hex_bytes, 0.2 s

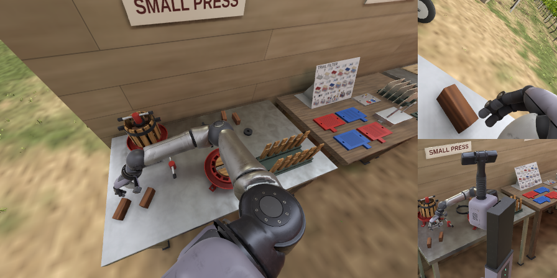R -324 587 178, 6 98 -17, -99 3 -14, 40, tips 13 13 104, 20 66 105, 5 66 105, -8 34 56. Base. Head -40 52. Camera 711, 0 79 61, 100 0 0

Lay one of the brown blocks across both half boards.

83C9C789278081A9D57E6800800800800800800800800800800800800800800800800800
